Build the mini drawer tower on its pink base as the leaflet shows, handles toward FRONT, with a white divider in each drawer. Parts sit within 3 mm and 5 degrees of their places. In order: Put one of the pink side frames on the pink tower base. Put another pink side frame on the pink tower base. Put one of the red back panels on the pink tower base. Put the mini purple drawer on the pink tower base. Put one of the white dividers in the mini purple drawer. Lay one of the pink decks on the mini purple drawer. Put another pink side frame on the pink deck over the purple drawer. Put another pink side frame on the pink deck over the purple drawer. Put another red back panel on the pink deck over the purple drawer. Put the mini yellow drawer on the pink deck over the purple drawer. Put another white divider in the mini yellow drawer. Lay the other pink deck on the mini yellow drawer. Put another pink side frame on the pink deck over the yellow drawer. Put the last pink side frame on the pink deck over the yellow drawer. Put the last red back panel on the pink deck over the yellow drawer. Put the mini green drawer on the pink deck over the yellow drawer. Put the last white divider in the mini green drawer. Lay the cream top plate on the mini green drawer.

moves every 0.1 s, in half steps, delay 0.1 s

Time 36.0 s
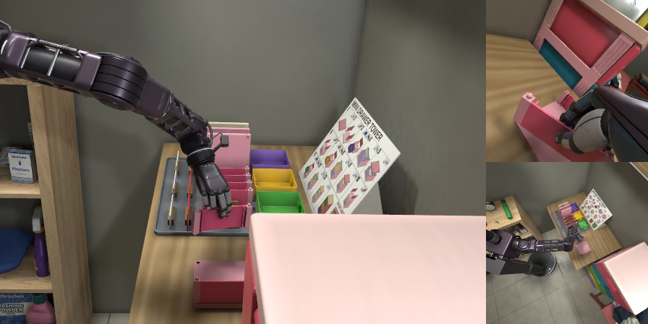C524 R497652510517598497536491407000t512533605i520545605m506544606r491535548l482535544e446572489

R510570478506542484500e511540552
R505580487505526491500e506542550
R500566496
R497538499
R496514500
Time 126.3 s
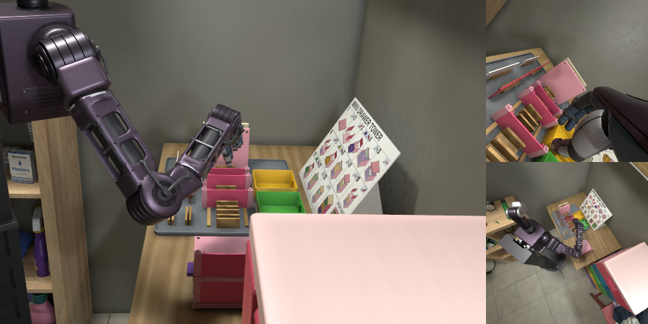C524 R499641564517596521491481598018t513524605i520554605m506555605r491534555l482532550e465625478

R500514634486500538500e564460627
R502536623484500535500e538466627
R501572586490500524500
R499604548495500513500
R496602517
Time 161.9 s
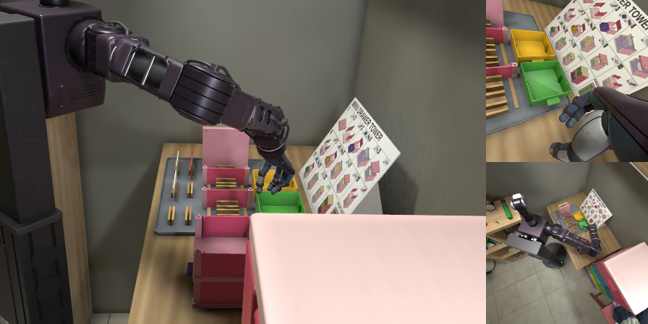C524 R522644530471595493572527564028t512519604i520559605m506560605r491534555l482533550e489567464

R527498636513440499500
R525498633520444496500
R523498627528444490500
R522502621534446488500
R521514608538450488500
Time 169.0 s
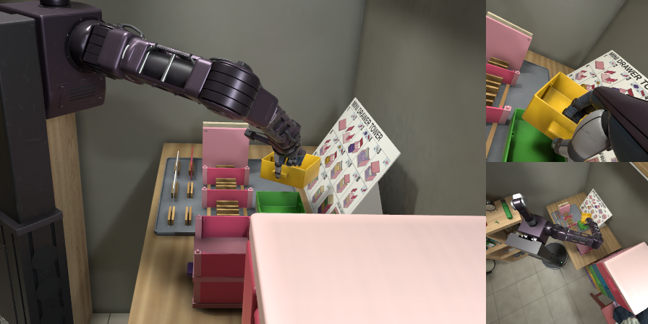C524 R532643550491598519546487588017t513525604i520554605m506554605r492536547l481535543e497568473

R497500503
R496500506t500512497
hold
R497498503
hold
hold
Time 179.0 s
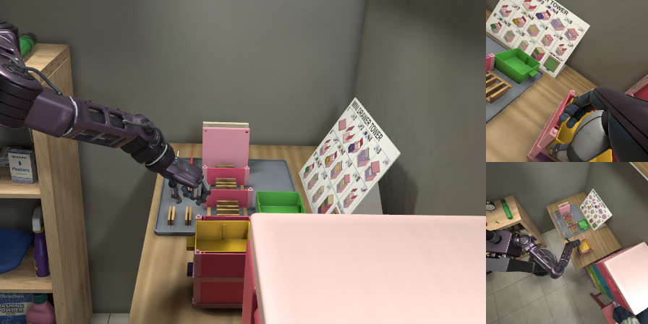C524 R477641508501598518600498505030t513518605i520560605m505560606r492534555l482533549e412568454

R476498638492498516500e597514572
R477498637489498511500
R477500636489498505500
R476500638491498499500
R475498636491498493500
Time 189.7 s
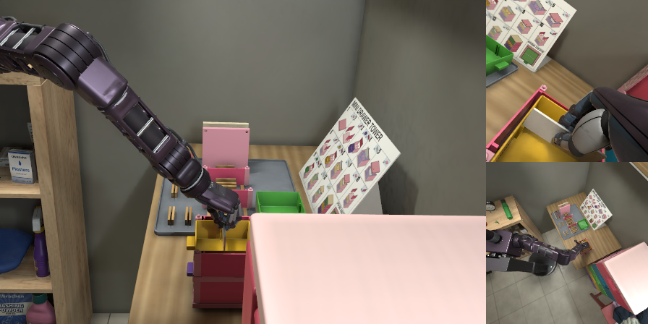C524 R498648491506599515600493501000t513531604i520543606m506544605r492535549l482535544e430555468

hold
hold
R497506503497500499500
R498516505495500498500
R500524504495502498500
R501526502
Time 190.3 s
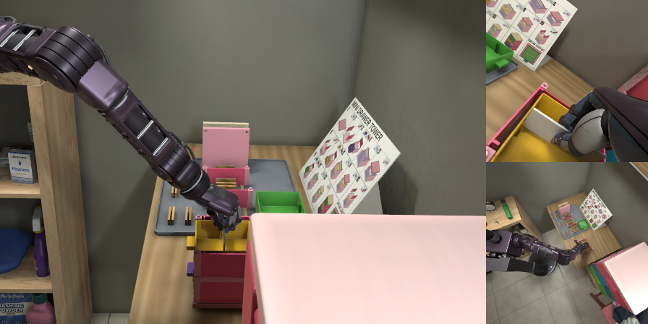C524 R497649491507599513600493501000t513531604i520543606m506544605r492535549l482535544e431557468

R499526498
R497520499
R498512501
hold
hold
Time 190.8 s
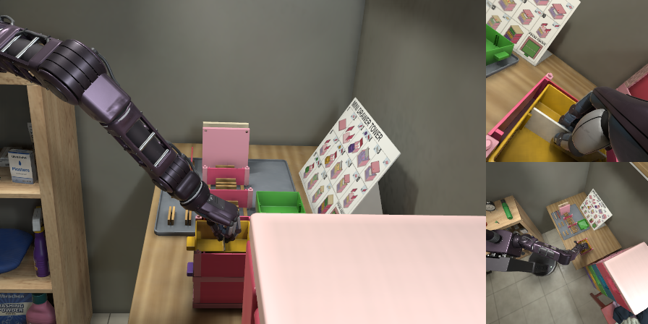C524 R498655491508599512600492500000t513531604i520543606m506544605r492535549l482535544e431562468

hold
Rt501504499i500498499m499498499
R499500503t501500500i500499500m500499500
R499498503t500498500i500502500m500502500
R499490503t500496500i500504500m501505500
R498466501t500489500i500513499m500513500r500500502l500500501
R498444501t500486500i501520499m500514500r500499504l500499503
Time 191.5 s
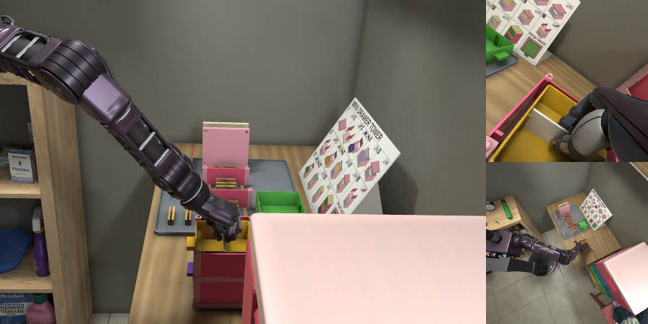C524 R498654491508599512600492500005t513528604i520543606m506547605r492535549l482535544e431562468

R498436501t500492500i500515499
R499444503t499497500i500508499r500500503l500498504
R499466503i500501500r500500502l501499502
Ri500499500r500499503l501499503
Rt500501500
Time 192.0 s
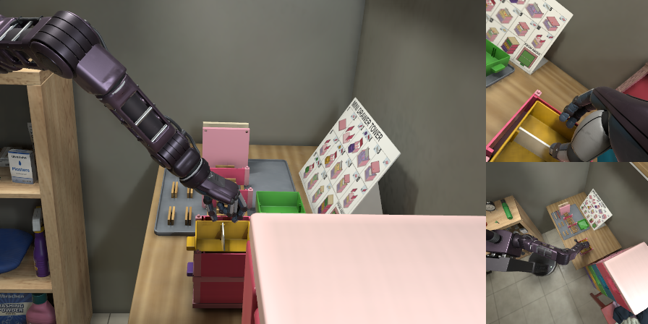C524 R498642490508599512600492500029t513518605i520560605m506559605r492535553l482533548e430551468

hold
R499498503
B500497505
B502489519
B503479537
B504472550
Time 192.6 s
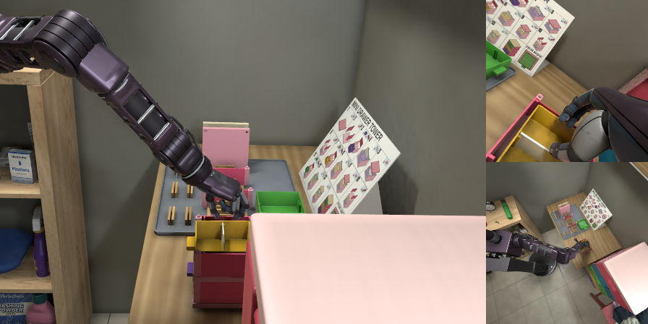C524 R499641494508599513600492502028t513519604i520559605m506559605r492533555l482533550e433551470

B505471551
B504476542
B502486525
hold
hold
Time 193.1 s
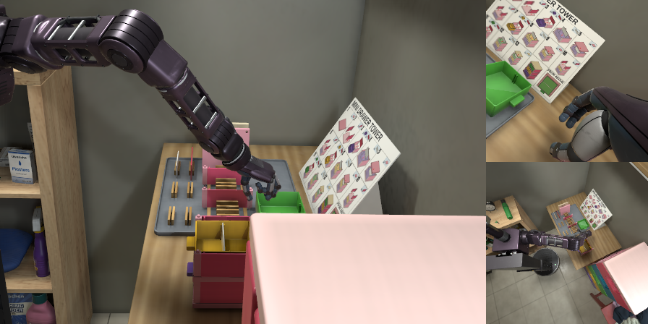C524 R517643517505599513598493518028t513519604i520559605m506559605r492533555l482533550e453550483

hold
hold
hold
hold
hold
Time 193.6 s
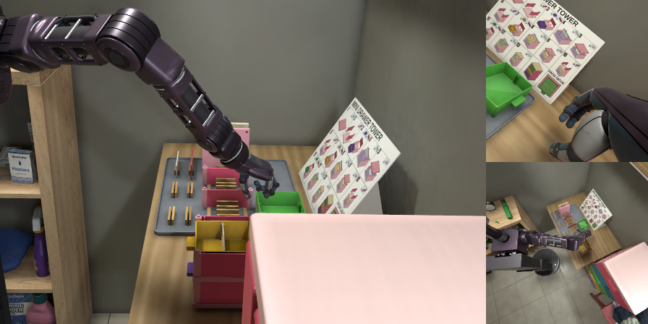C524 R516642517505599513598492518028t513519604i520559605m506559605r492533555l482533550e452551483

hold
hold
hold
R493482518504496498500
R485466541508490499500
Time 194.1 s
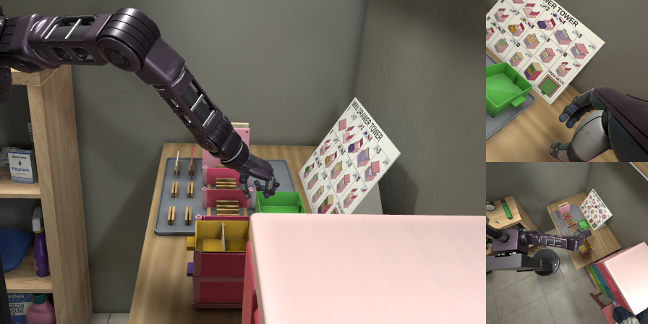C524 R516642517505599513598492518028t513519604i520559605m506559605r492533555l482533550e452551483

R469472576514480498500
R457488609518470497500
R452498629517466493500
R452500633511466491500
R452500633502464488500
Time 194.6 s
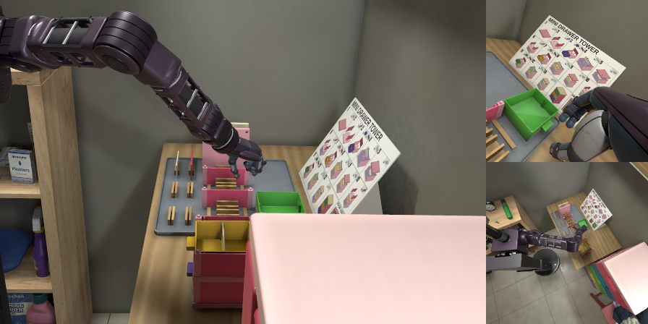C524 R508637537505597526593486535028t513519604i520559605m506559605r492533555l482533550e452553481

R450498634494464485500
R447498633486464478500
R448498635479462472500
R449500632473462466500
R448502628470464460500
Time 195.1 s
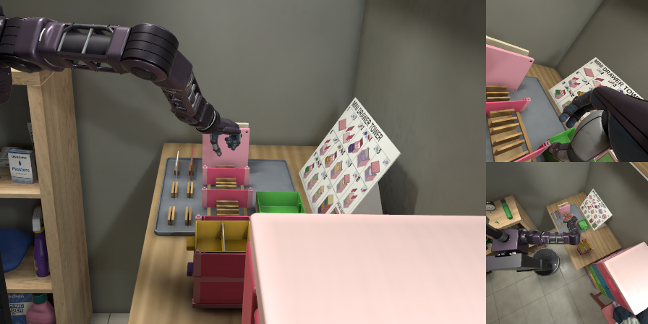C524 R495637571513597521573477564028t513519604i520559605m506559605r492533555l482533550e461559495

R448500619469464457500
R453500606470466454500
R457502598468468450500
R460502595469470448500
R462502590471472447500
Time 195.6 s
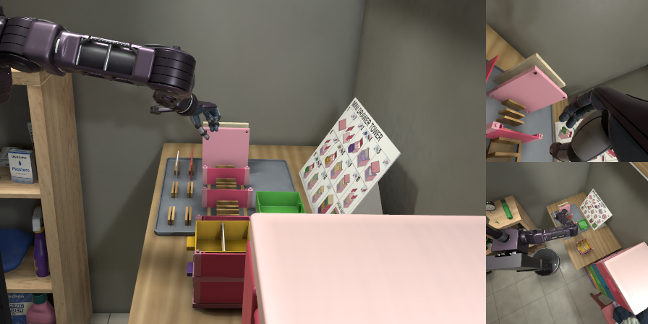C524 R484638600545589504540476589028t513519604i520559605m506559605r492533555l482533550e467575517

R462504585470474445500
R463504578472476444500
R464508574472476444500e478540587
R467518570475476445500e473536585
R470534567476478447500
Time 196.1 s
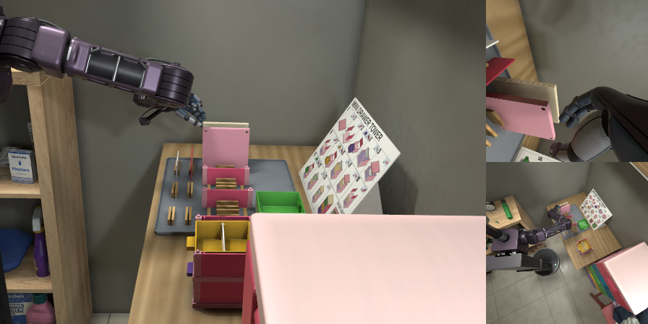C524 R476638621581558499509489599028t513519604i520559605m506559605r492533555l482533550e464588541

R478576546485484463500
R487610521492492482500
R495604504
R497576497
R498542496
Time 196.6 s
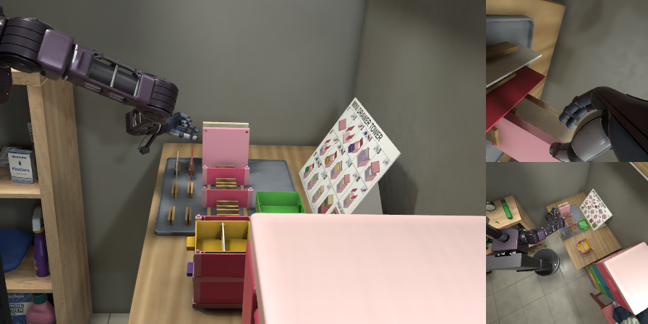C524 R472656631594533503496501600028t513519604i520559605m506559605r492533555l482533550e453602555

R498516496
hold
hold
hold
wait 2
R497498497
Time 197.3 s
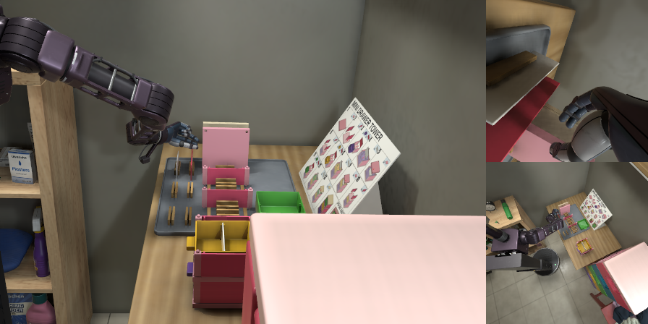C524 R472662631594534504496500600028t513519604i520559605m506559605r492533555l482533550e451605556

hold
hold
hold
R511502500
R523506499e503494501
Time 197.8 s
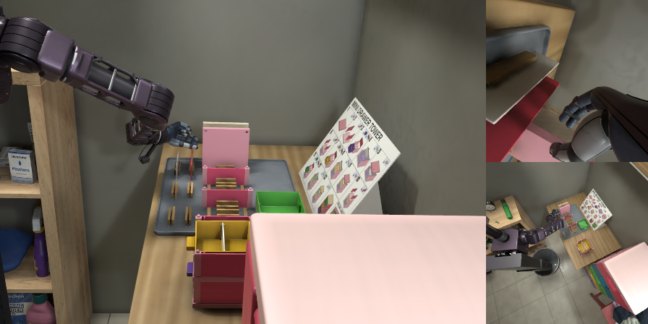C524 R472662631594534504496500600028t513519604i520559605m506559605r492533555l482533550e452605556

R531510496e503494501
R529508497
R518504497
hold
hold
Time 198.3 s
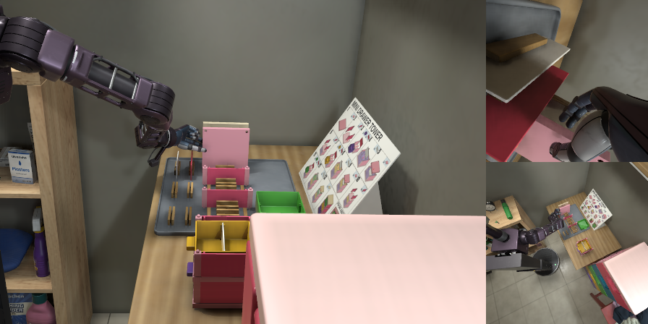C524 R479664630594534504496500600028t513519604i520559605m506559605r492533555l482533550e452604556

hold
Rt500505500i500495500m500496500
hold
Rt500505500i500495500m500496500
Rt500504500i500495500m500496500
Rt500504500i500495500m500496500
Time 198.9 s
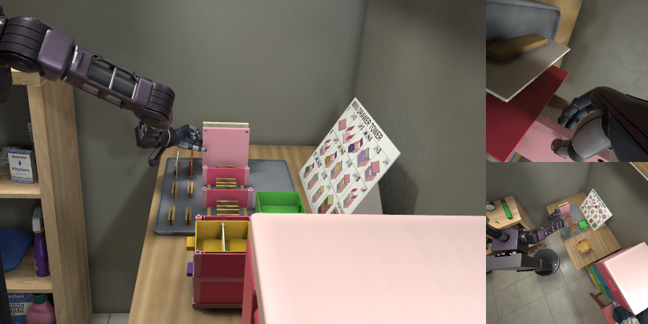C524 R479664630594534504496500600018t513524605i520554605m506555605r492533555l482533550e452604555

Rt500504500i500495500m500496500
Rt500504500i500494500m500495500
Rt500505500i500494500m500496500
Rt500500499i499499500m500495501
Rt500500499m500497500
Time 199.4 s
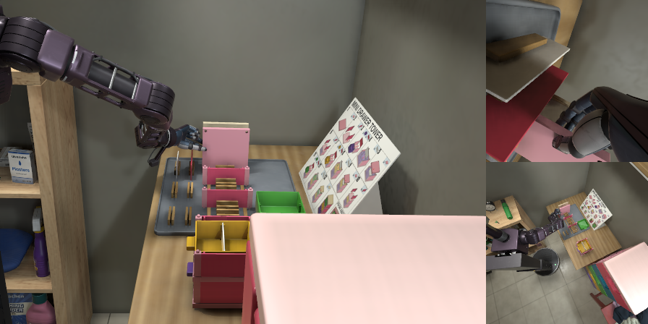C524 R479664630594534504496500600009t513527605i521549606m506549605r492533555l482533550e452604555

Rt500509498i499494498m499498499
Rt501517495i499491497m499496497r500500498l500500498
Rt502522493i498489496m499493496
Ri497489496r500500497
R500488500500500504500t502519493i497488496l501500498
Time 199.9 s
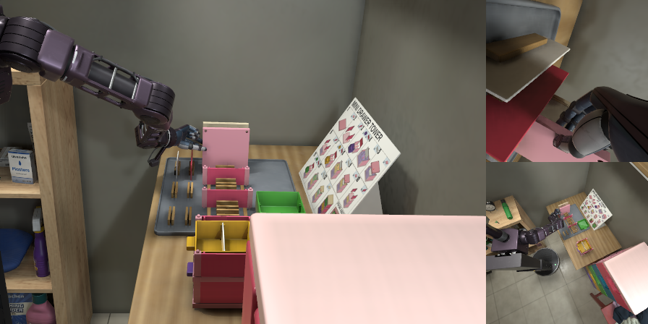C524 R479664630594534504496500600007t513529605i520548606m505549605r492533554l482533548e452604555

R502468499499500513500m500492496r500500498
R509446501499500524500i498488495r500500498l501500498
R517428499499500533500
R526426500498500538500m499492496r500500498l500500498
R532436499499500539500
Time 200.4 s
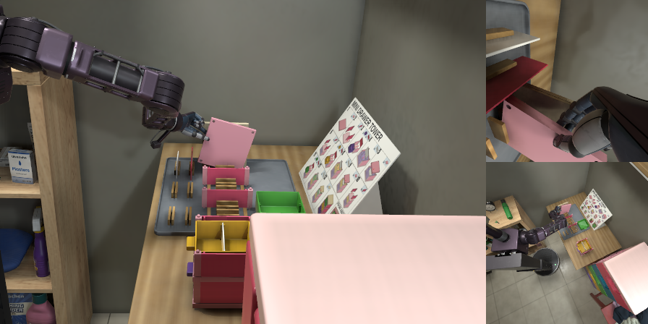C524 R482653630586551503496501600007t513529605i520548606m506548605r492533551l483533546e458596551

R535452501498500542500r500500498l500500498
R535464501498500542500
R535468501497500545500
R537462500497500551500r499501499l500501499
R530438500501500543500e512446493
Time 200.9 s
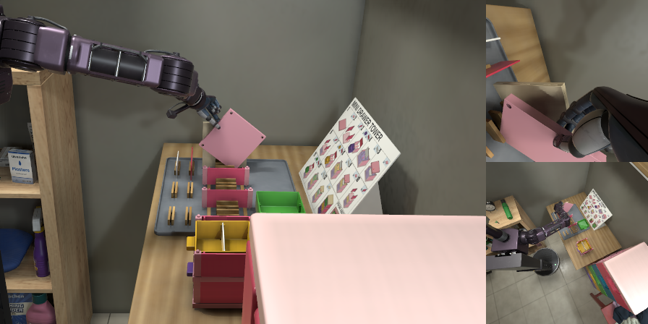C524 R490644631561580502495502600007t513529605i520548606m506548605r492533549l483533544e464584545

R518396501502502525500e512442486
R500382500e509450481
R495400498t503519493i498489496r500501499l500501500e506462484
R495436498
R497470499
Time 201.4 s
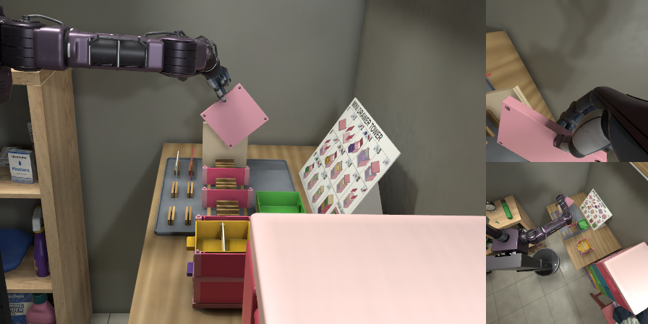C524 R493621631547588502496500600007t512529605i520548606m506549605r491534548l482534543e467571542

hold
hold
hold
hold
hold
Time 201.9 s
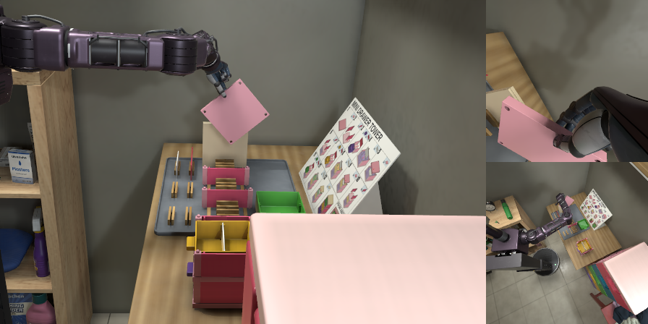C524 R493619631547588501496500600007t512529605i521548606m506549605r492535547l482535543e467570542

B499503496
B496512484
B493525466
B490537450
B488545442
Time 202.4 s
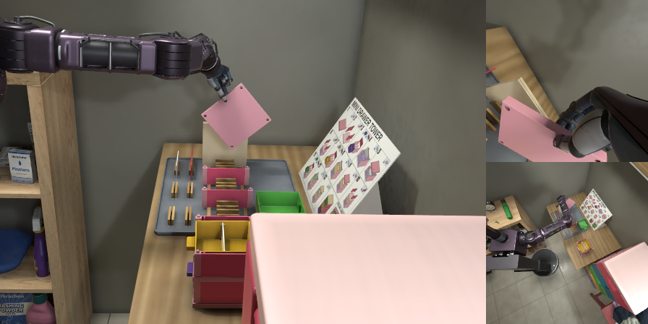C524 R494620621547588498503501600007t512529605i521548606m506549605r492535547l482535543e462570536

B487547439
R498498501 B488542444
B490534454
B494521471
Rt504519493i497488496r500501499l500501499
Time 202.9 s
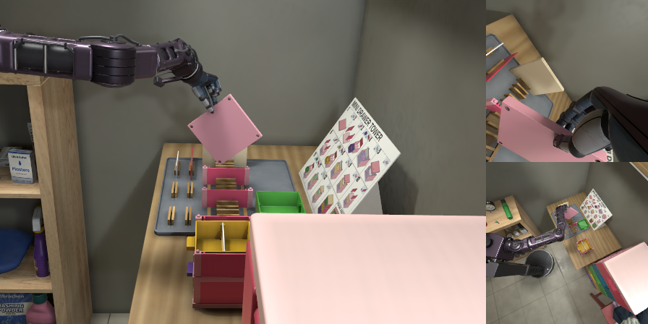C524 R486619592546588489523500597007t512529605i521548606m506549605r492535547l482535543e439570514

hold
hold
hold
hold
hold
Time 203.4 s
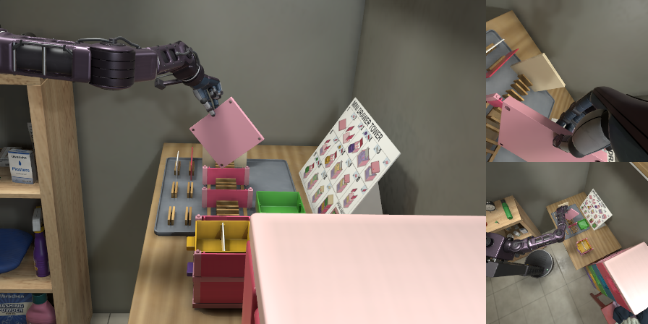C524 R487620591545588488524501597007t513529605i520548606m506548605r492536547l482536542e437570512

hold
hold
hold
hold
hold
R494498474488494496500
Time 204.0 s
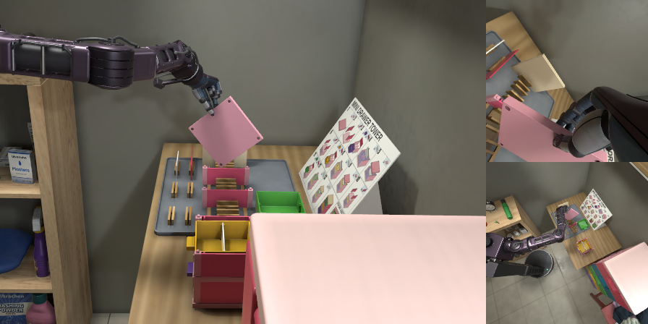C524 R487619591546588488524500597007t513529605i520548606m506548605r492536547l482536542e437570512

R493500447475486493500
R492502414461480490500
R490504394452474488500
R488506384446470486500
R488506384446470486500
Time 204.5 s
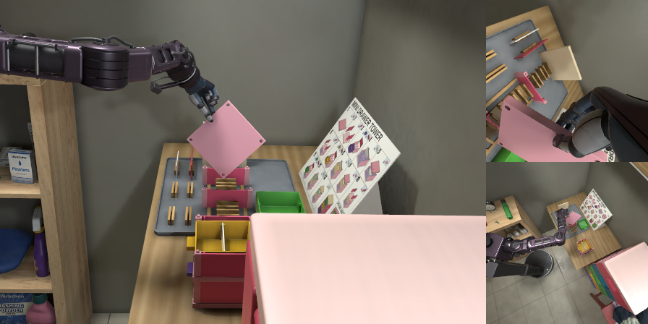C524 R486620575554580474511523597007t513529605i520548606m506548605r492536547l482536542e436568503

R490506383444472486500i497487495
R490506383444472486500
R489508381443472487500
R488508379444472486500
R490508378444470485500
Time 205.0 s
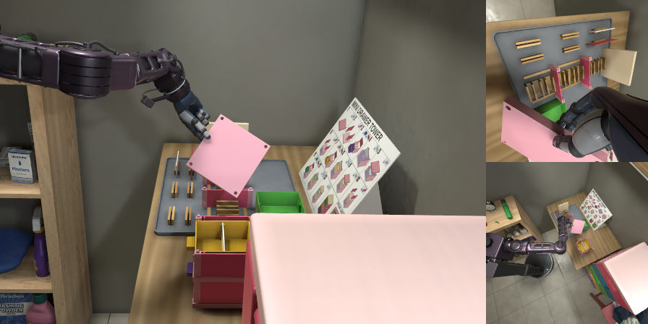C524 R484621544572556458494565576007t513528605i520548606m506548605r492536547l482536542e430567487

R490508378444470485500
R489508381444472486500
R489508381444472486500
R490508378444472486500e450492438
R490514383446472486500e450494443
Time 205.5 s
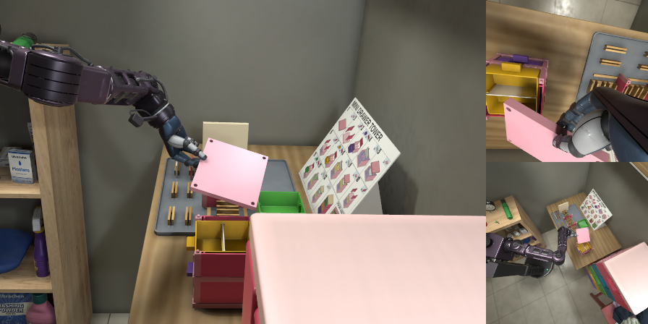C524 R483623513588525460489593534007t513528605i519547606m506548605r492536547l482536542e420565470

R491544400456476488500
R492576425466482491500
R496582458481490495500
R499566487
R498538501
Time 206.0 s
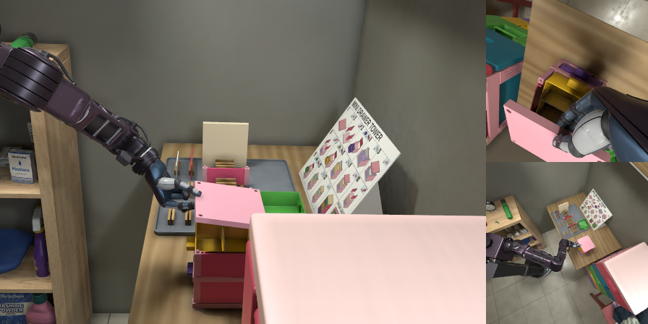C524 R482635491596504473495600498007t513528605i519547606m506548605r492536547l482536542e415565465

R497512503500500500500
hold
hold
hold
Rm499494497
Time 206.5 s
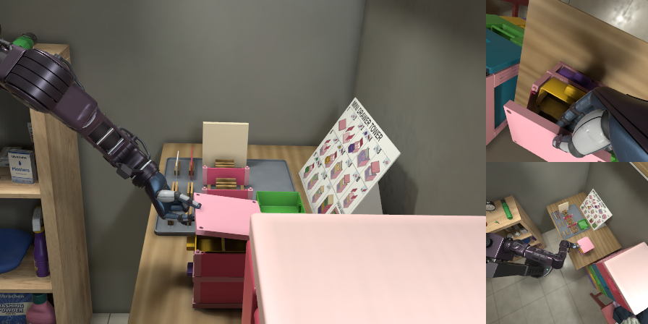C524 R482640490596504473495600498007t513528605i519547606m506548604r492536547l482536542e418566467

hold
R500498504
hold
hold
hold
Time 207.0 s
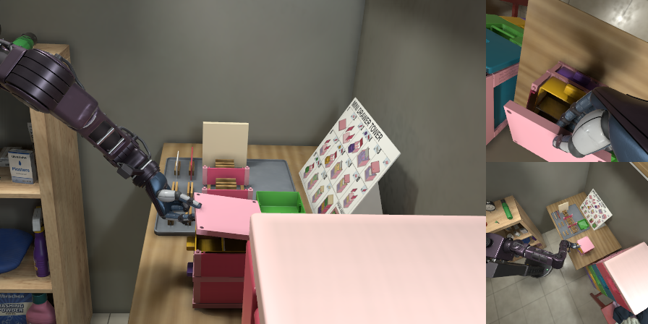C524 R482640491596504473495600498007t513528605i519547606m505548604r492536547l482536542e418566468

R500514504499508498500
R500526504500514496500
R500522506
hold
R498500501500502500500
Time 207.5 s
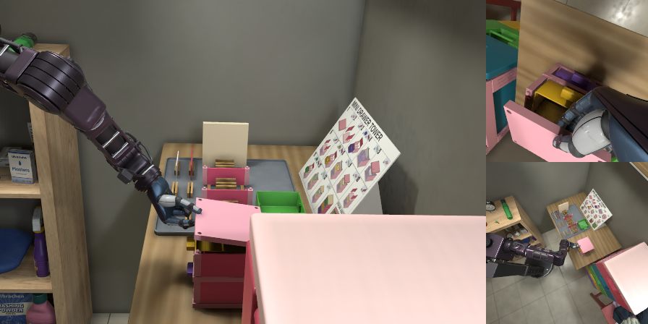C524 R482643491594503467497600499007t512528605i519547606m505548604r492536547l482536542e421568472

hold
hold
hold
hold
R498500501
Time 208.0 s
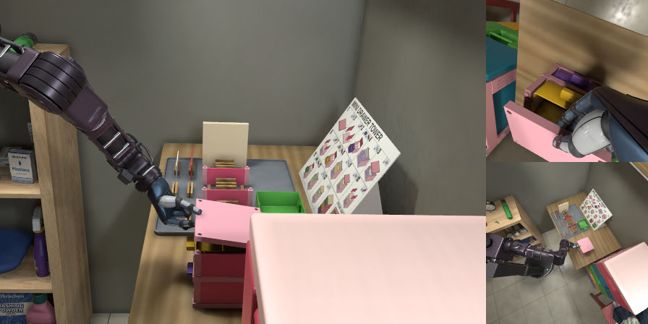C524 R482644491594503466496600499007t512528605i519547606m505548604r492536547l482536542e422568472

R498502501i498487494m500495498
R498506501
R498508501
R496506502
R496504502
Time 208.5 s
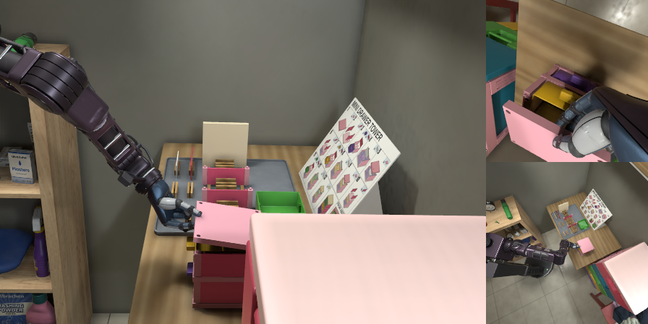C524 R482645491594503466496600499007t513528605i520547606m505548604r492536547l482536542e422569473

hold
hold
hold
R501498502
hold
hold
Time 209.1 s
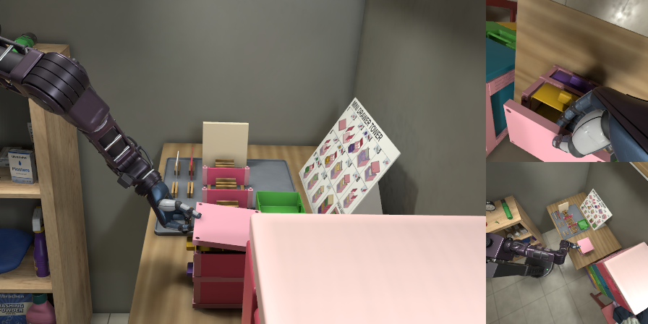C524 R482646491594503466497600499007t513528605i520547606m505548604r492536547l482536542e422569473

hold
R498492501500498504500
R498484501500496506500
R498486501500496504500
R499492503
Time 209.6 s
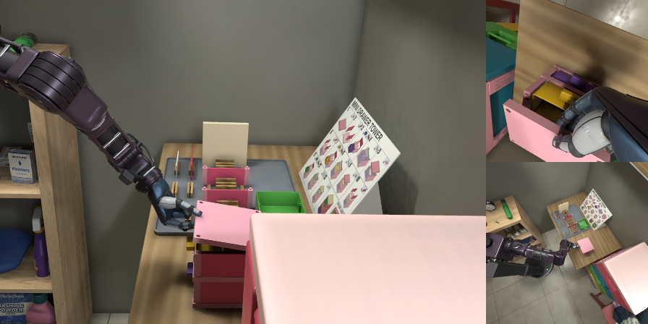C524 R482644491595506468494600499007t513528605i520547606m505548604r492536547l482536542e421568472

hold
hold
hold
R498500501503498497500
R498500501504494494500
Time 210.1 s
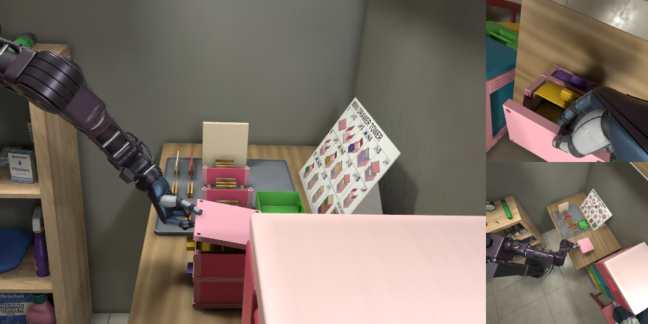C524 R483644491595506469493600499007t513528605i520547606m505548604r492536547l482536542e421568471

hold
hold
hold
hold
R499498503502500495500
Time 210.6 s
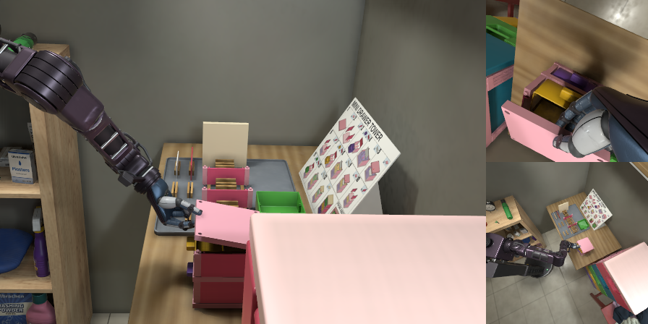C524 R483644491596504471496600500007t512528605i520547606m505548605r492536547l482536542e420567470

R499498503505500491500
R499500503506500493500
hold
R498498501
Rt504520492i497487494m500495499
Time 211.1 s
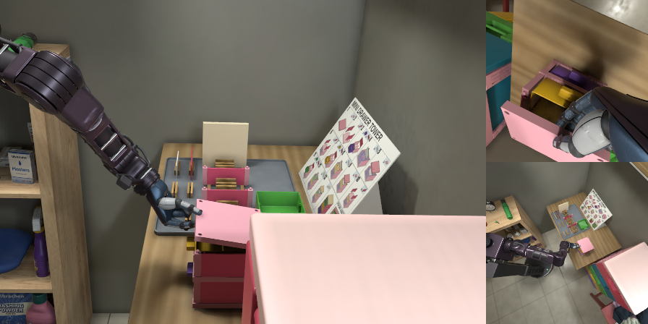C524 R483644491596502471499600504007t512528605i520547606m505548605r492536547l482536542e420568471

hold
hold
hold
R498498501
R497498499
hold
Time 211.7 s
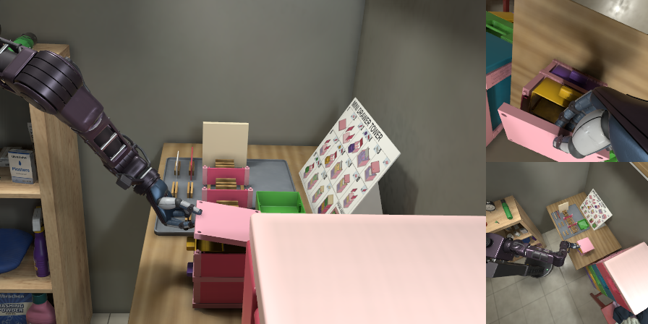C524 R483644491596502471499600504007t512528605i522546605m506549605r492536547l482536542e420567470

Rt506521492
hold
hold
R499498503506500498500
R497498503512500497500
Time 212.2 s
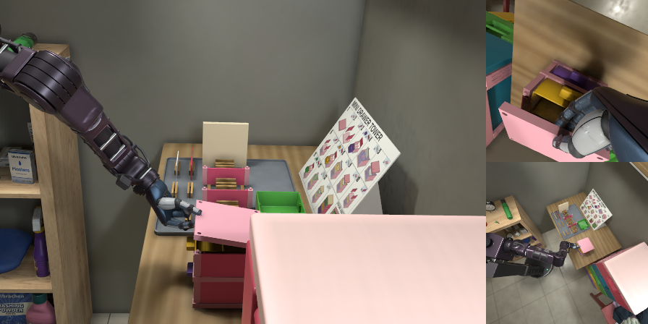C524 R483644491596502471499600504007t513528605i522546605m506549605r492536547l482536542e420567470

R497498503511500500500
hold
hold
hold
R501500502500496496500
